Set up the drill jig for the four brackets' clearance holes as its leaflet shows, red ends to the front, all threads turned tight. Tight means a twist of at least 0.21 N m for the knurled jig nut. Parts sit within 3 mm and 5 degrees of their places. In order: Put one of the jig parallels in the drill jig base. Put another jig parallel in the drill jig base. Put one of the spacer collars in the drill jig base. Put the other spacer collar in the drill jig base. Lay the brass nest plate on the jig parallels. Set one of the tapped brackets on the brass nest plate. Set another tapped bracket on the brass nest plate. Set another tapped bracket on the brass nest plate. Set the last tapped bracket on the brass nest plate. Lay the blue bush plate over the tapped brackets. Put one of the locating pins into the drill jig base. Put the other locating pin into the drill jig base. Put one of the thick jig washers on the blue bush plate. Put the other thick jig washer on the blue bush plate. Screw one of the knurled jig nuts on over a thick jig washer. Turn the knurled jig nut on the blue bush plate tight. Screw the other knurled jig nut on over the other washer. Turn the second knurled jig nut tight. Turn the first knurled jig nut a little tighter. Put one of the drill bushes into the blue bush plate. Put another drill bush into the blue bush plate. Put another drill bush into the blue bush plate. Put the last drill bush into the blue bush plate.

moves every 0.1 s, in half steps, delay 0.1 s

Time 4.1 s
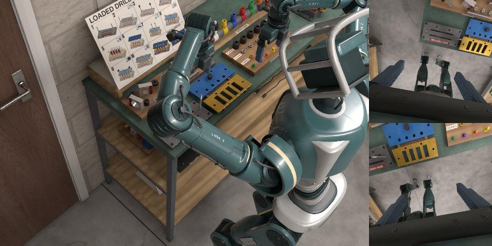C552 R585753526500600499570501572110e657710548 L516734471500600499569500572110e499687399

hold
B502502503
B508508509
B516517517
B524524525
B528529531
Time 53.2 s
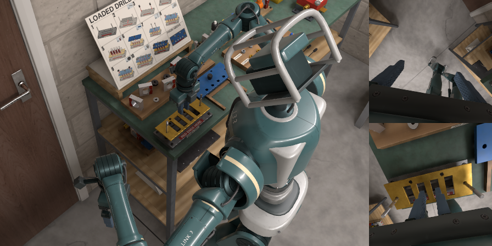C552 R511799497499600499571501571021e566726547 L462777385500600500519500598110e491735318

R494460554498538500500
R494468560500538500500
R493476564500536500500
R493482566500536500500
R495490568500538500500
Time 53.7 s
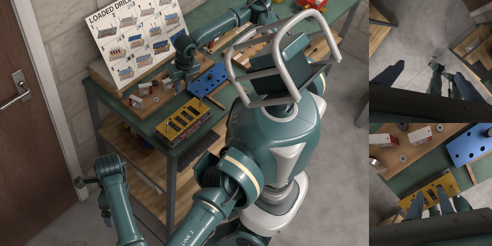C552 R509788512499600499590501544030e574722549 L462777385500600500519500598110e491736318

R495494570500538498500
R493496570500536498500
R493500568502536500500
R493502568502538500500
R493502568500538500500
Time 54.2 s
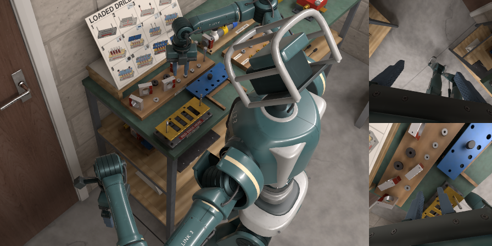C552 R507786531500600499600500510030e579722551 L462777385500600500519500598110e491736318

R493502568500536500500
R493504568500536500500
R493508568502536500500
R493512568502536500500e494498497
R493520564500536500500e490502497
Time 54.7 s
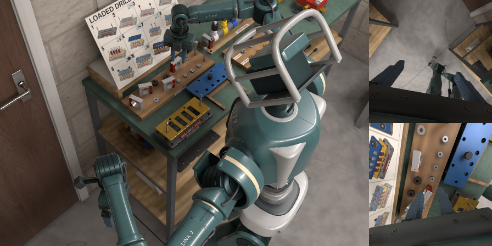C552 R505787550500600499597500474030e580724551 L462777385500600500519500598110e491736318

R494526562500536500500e484516498
R495536550502534500500e486520499
R496540536502530500500
R498532520502522500500
R499522508500514500500
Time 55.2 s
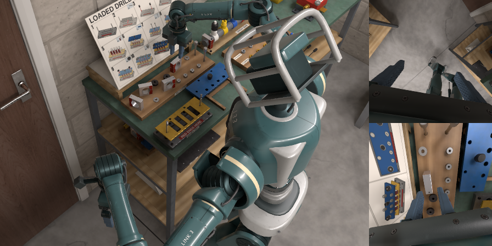C552 R503795565500600500583500444030e576727551 L462777386500600500519500598110e491735318

R500512502500506500500
hold
hold
R498512500
R498526500500500502500
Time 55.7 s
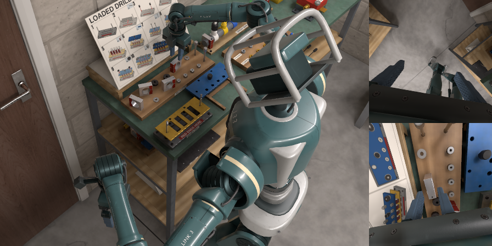C552 R503798566500600500579500439030e575729550 L462777385500600500519500598110e491735318

R498536500
R500538500
R500528500
R500518500
R500508500
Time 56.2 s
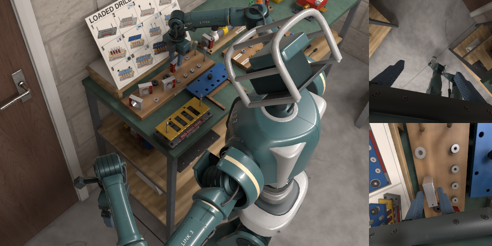C552 R503807566499600500579500439030e574733550 L462777386500600500519500598110e491735318

hold
hold
R500500500500502500478
hold
hold
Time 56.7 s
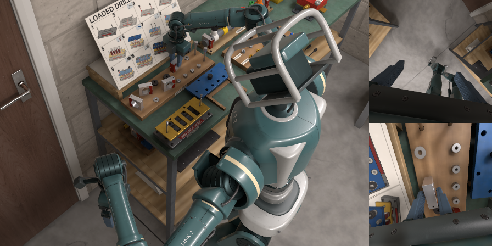C552 R503808566499600500579500438022e574733550 L462777385500600500519500598110e491735318

hold
hold
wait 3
R500478498
R500454496
R499428486500498500500
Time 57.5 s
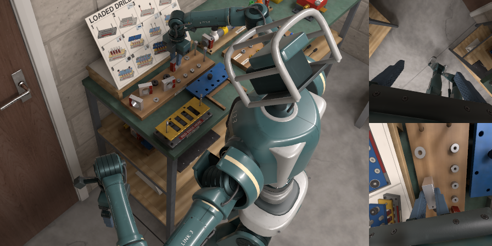C552 R503805565499600500579500439018e575732550 L462777386500600500519500598110e491735318

R501412474500494500500
R500416460500482500500
R499432448500468500500
R498450438500462498500e504468496
R499460430500462498500
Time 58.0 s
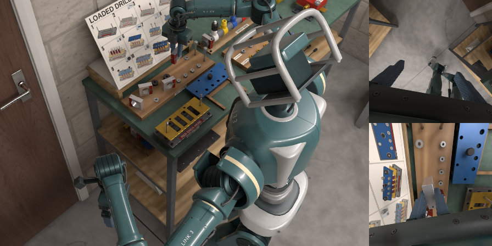C552 R503785555499600500588501453018e578724551 L462777386500600500519500598110e491735318

R500470422498462500500
R498478419498462500500
R498488419500464500500
R497492415500464500500
R498496417498462500500
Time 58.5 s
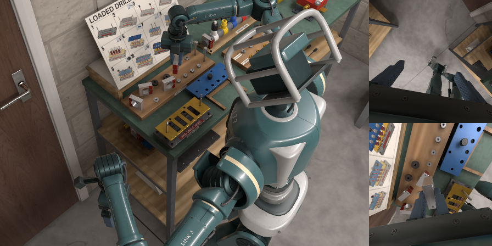C552 R503778533499600500599501487018e577719550 L462777386500600500519500598110e491736318

R498500417498462500500
R498502417500464500500
R499504415500464500500e469490487
R499506415498462500500
R498512419498462500500
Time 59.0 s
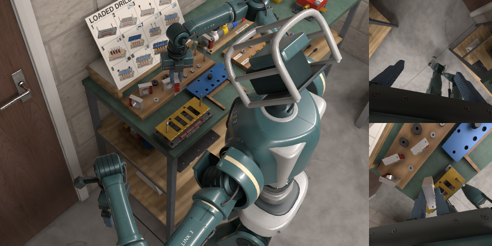C552 R503779510499600499597501523018e570717547 L462777385500600500519500598110e491736318

R498520421500462500500
R498526421500462502500
R498536425500462502500
R499548436498464500500
R499556454498466500500
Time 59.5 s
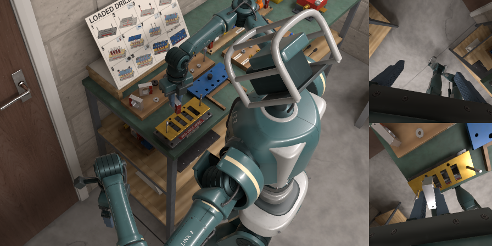C552 R503786489499600499583501556018e559719542 L462777385500600500519500598110e491736318

R499556472500470500500
R499544486500478500500
R499530494500486500500
R498514498
hold
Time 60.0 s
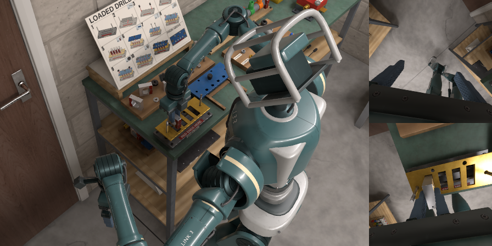C552 R503798483500600498569502573018e553727539 L462777386500600500519500598110e491736318

hold
R502500502
R500504502
R500508500498500502500
R500510500
R500510500e500498500
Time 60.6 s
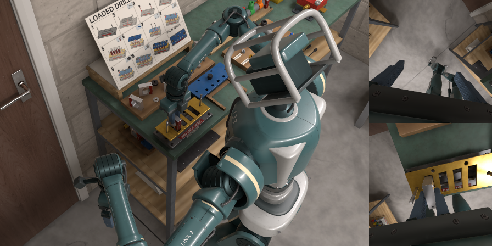C552 R503799483499600497569503573018e553728539 L462777385500600500519500598110e491736318

R498508500
R498508500
R500510500
R502510500
R500510498
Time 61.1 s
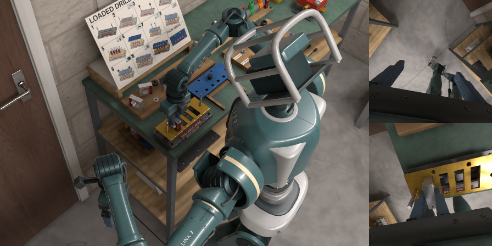C552 R503802483499600497569503573018e552728539 L462777386500600500519500598110e491736318

R500510498
R500510500
R500510500
R500508500
R500508500
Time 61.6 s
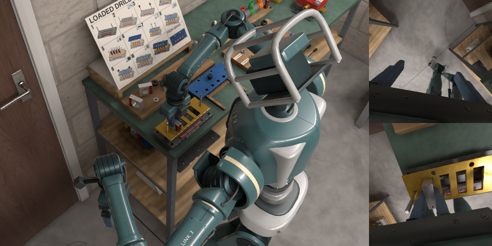C552 R503805483499600497569503573018e552730538 L462777386500600500519500598110e491736318

hold
hold
R500502500500500500510
R500502500500500500506
hold
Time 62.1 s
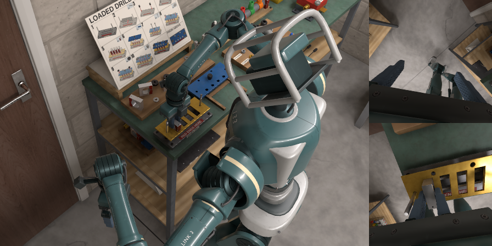C552 R503806483499600497569503573025e552730538 L462777385500600500519500598110e491736318

hold
R500496500
R500480502
R499460510500500500540
R496446536500504500540
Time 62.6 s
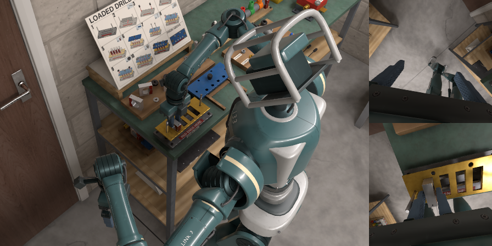C552 R503803483499600497569503573024e552730539 L462777385500600500519500598110e491736318

R495444566500508500538
R491458588500512500500
R490476599502514498500
R489490603502514498500
R489496607502514498500
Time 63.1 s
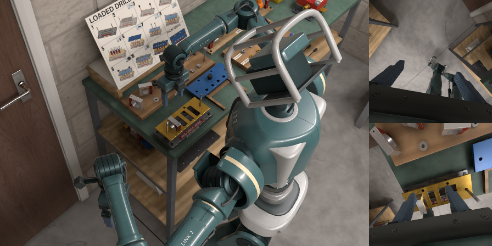C552 R500792504499600498575502566066e562724545 L462777386500600500519500598110e491736318

R489502605500514500500
R489506603502514500500e523504510
R490514596502514500500e512502505
R492520582502512500500
R493524552502508500500
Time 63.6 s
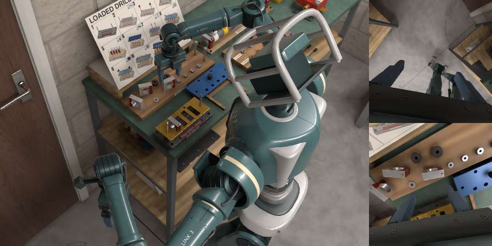C552 R497794532499600499583501555066e569726548 L462777385500600500519500598110e491735318

R495524526502504500500
R499516508
hold
R500500500
hold
R498502500
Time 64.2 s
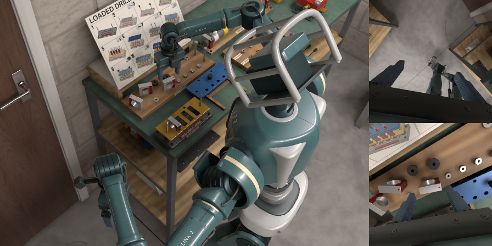C552 R496798538499600500585501553066e569728548 L462777385500600500519500598110e491736318

R500512498
R500524498498500500500
R500534500
R500538500
R500530500
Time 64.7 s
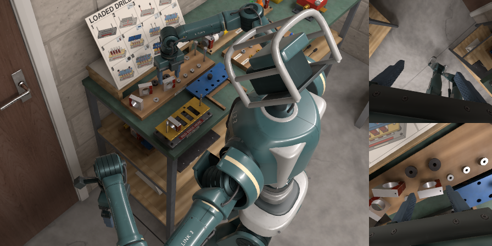C552 R496804537500600499585501553066e569730548 L462777386500600500519500598110e491736318

R500518500
R500510500
hold
hold
R500498500500500500477
